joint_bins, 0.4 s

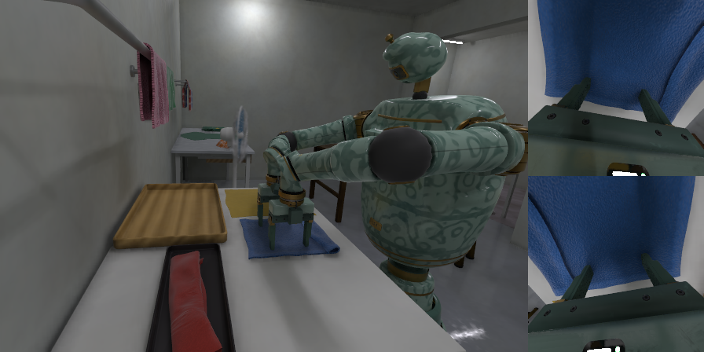R joints 81 27 -84 102 111 -111 20, 454 -87 18, -3 1 -100, 100 0 -3, 86. L joints 100 20 -108 98 115 -86 14, 454 55 17, -3 -1 -100, -100 -1 3, 86. Torso joints 298. Base. Camera 693 702 386, -23 -94 -26, -97 22 6

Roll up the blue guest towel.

141 138 125 156 138 125 148 200 142 136 129 155 130 126 147 199 128 128 128 128
